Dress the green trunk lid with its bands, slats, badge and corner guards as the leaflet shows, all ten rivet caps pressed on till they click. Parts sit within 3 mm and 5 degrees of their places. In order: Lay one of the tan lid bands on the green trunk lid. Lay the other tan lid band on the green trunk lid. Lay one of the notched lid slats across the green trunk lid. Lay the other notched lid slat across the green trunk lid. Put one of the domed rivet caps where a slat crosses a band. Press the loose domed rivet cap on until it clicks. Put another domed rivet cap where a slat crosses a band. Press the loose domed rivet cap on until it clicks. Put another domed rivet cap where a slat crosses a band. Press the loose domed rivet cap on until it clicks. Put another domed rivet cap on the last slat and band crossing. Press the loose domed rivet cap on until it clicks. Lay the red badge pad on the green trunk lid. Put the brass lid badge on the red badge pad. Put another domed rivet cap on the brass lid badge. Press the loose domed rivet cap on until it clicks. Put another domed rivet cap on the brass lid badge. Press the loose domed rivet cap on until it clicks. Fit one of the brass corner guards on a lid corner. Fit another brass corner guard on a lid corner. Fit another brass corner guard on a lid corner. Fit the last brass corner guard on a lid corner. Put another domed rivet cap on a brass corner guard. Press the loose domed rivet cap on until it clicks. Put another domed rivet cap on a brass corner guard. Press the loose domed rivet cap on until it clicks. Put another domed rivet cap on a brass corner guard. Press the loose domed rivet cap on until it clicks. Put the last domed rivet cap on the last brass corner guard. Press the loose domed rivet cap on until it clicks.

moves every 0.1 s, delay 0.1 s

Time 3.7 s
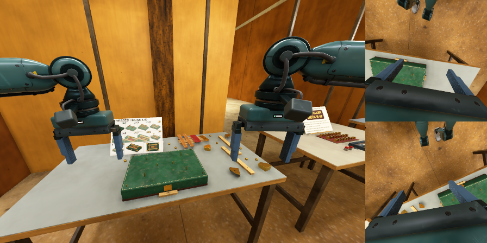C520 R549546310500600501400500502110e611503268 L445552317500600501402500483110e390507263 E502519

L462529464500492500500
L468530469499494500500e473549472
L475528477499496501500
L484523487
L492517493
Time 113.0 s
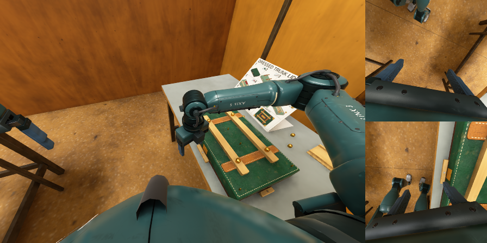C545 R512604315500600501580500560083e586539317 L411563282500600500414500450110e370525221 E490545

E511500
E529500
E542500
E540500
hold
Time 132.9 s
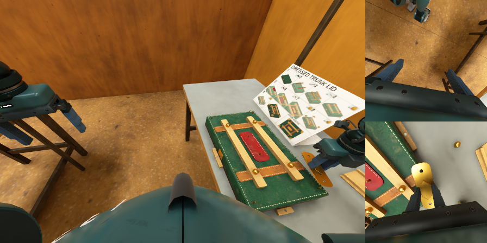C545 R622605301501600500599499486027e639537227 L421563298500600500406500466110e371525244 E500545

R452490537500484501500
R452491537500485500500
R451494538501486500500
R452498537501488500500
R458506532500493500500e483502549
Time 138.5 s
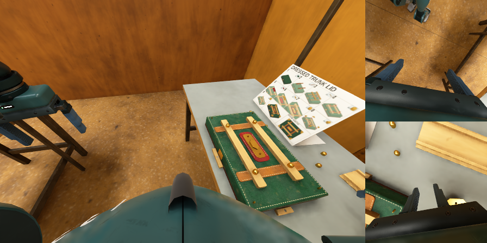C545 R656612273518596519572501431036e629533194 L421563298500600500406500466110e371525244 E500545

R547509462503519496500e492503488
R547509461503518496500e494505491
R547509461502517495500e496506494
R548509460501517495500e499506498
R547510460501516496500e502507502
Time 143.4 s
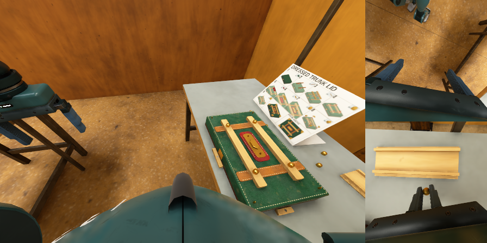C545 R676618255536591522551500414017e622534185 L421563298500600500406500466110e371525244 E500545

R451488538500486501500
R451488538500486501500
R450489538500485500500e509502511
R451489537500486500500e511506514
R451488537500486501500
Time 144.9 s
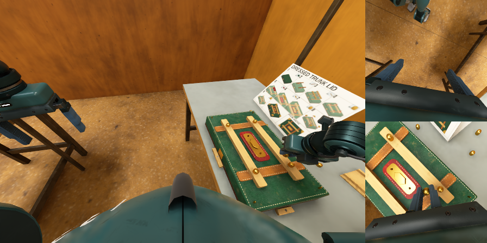C545 R597600311514591539594500465017e639538235 L421562298500600500406500466110e371525244 E500545

R479516515e494501537
R490514508
R497510502
hold
R500501500
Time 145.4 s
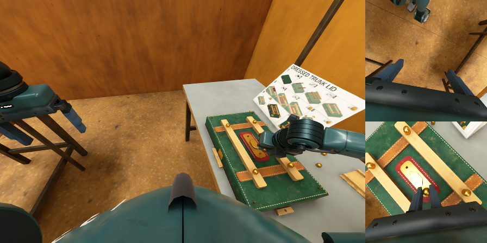C545 R586607318514591540594500467017e637540252 L421563298500600500406500466110e371525244 E500545

hold
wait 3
R500503500
R499506499
R499509499
R499509500
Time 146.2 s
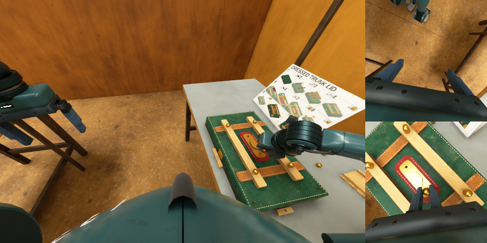C545 R586609318514591540594500467017e637540253 L421563298500600500406500466110e371525244 E500545

R500509500
R500509500
R500507500
R500504500
R500502500
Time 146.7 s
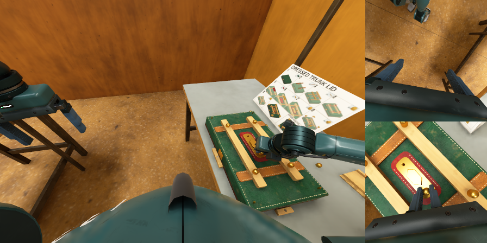C545 R586613318514591540594500467017e636541254 L421563298500600500406500466110e371525244 E500545

hold
hold
hold
R500500500500500499510
R500500500500500499508
R500500500500500500500
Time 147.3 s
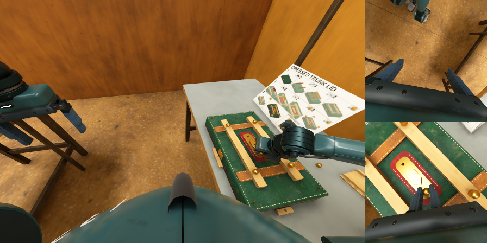C545 R586614318514591540594500467019e636542254 L421563298500600500406500466110e371525244 E500545

hold
R500497499
R499494497
R499492497498500501500
R499493497494500502500
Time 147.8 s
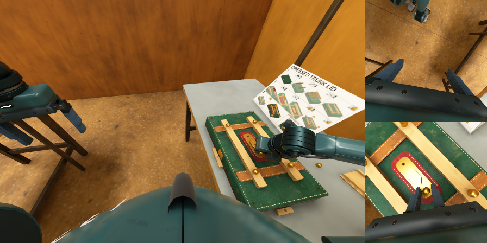C545 R586612318514591540594500467025e637541254 L421563298500600500406500466110e371525244 E500545

R499495499489500504500
R499497500486500505500
R499499501485500506500
R500499500486500505500
R500499500490500504500
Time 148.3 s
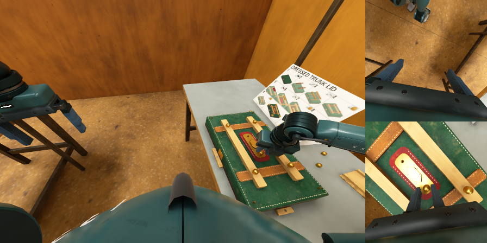C545 R586610317509596525594500467025e636540256 L421563298500600500406500466110e371525244 E500545

hold
hold
hold
R500500500500500500475
hold
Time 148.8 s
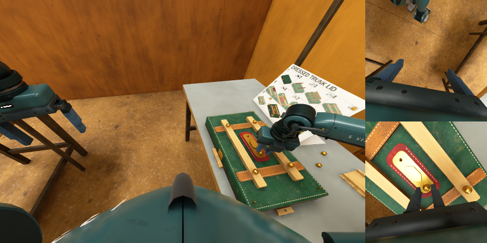C545 R586610317505599513594500467025e635540258 L421563298500600500406500466110e371525244 E500545

hold
hold
hold
hold
hold
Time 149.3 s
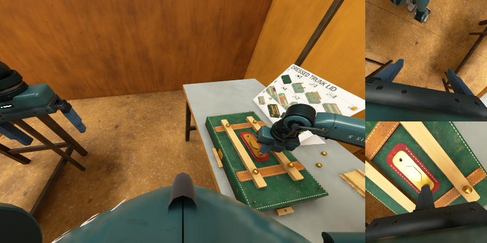C545 R586610317505599513594500467000e635540258 L421563298500600500406500466110e371525244 E500545

R500501500
R500504500
R500507500
R500510500
R500513500
R500515499
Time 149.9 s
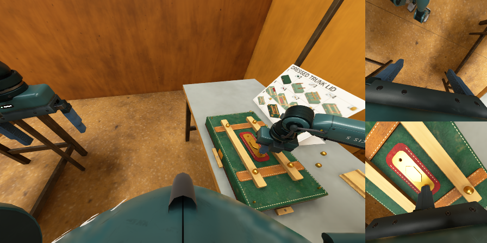C545 R586611318505599514594500467000e635540259 L422563298500600500406500466110e371525244 E500545

hold
hold
R501507500499500500500
R504499501500500500500
R516488503502500500500
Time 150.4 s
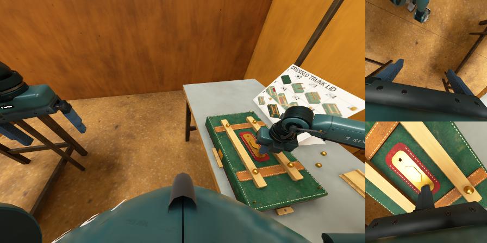C545 R586611317506599514594499467000e635540259 L422563298500600500406500466110e371525244 E500545

R533479505504500499535
R548484506506500498500
R558496508508500497500
R563505508508500497500
R564507508509500497500
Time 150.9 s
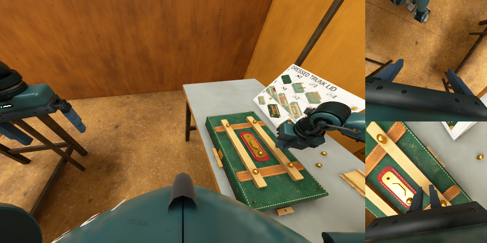C545 R604606320508597522594500467016e638539245 L421563298500600500406500466110e371525244 E500545

R563507508510500496500
R563506509510500496500
R563506509510500496500e500501485
R563506509510500496500e500502490
R562506509510500496500e500502495
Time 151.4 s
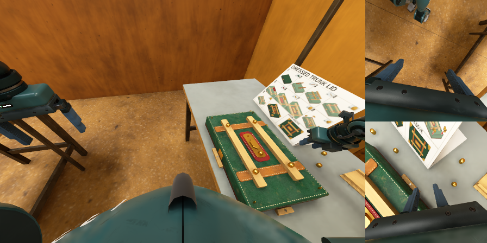C545 R637609326513591538594500467035e639538233 L421563298500600500406500466110e371525244 E500545

R563506509509500497500e500501502
R562509509508500497500
R559512508508500497500
R547520506506500498500
R533526505503500499500e498505525
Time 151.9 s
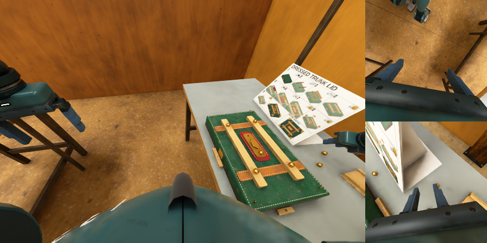C545 R672613331518583553594500467035e639538235 L421562298500600500406500466110e371525244 E500545

R518525504501500499500e498505522
R508519502e499503515
R502512500e500502507
R500504501e500500504
hold
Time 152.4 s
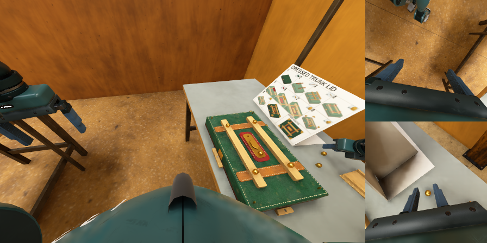C545 R679624332519582554594500466035e638541244 L421563297500600500406500466110e371525244 E500545

hold
hold
R500501500
hold
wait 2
R499505498
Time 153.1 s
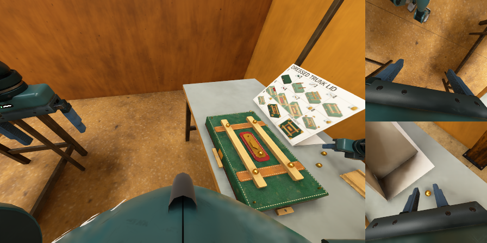C545 R679624332519582554594500467035e638541245 L421563298500600500406500466110e371525244 E500545

R498510497
R498517497
R499520499
R500517500501499499500
R500511500
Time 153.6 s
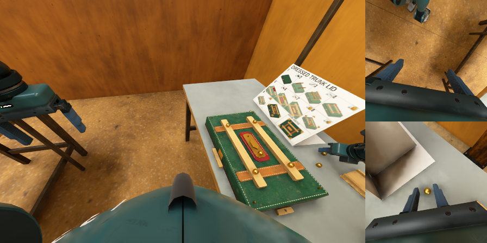C545 R678631331519582554594500466035e638543247 L421563298500600500406500466110e371525244 E500545

R500505500500500500500
hold
hold
R500500500500500500465
hold
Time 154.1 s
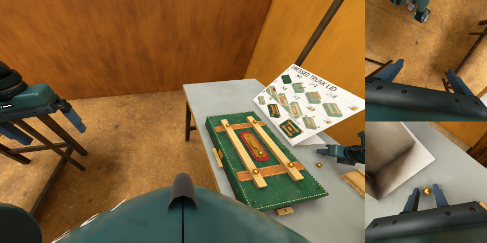C545 R678633331519582554594500467035e638544248 L421563298500600500406500466110e371525244 E500545

hold
hold
hold
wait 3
R499493500
R497484500
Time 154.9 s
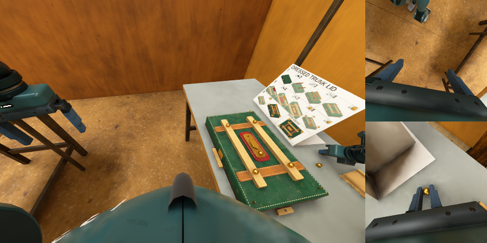C545 R678633331519582554594500467018e638544248 L421563298500600500406500466110e371525244 E500545

R488472501500497500500
R475464503500495500500
R461464506500493500500
R449470507500491501500
R441478508499489501500
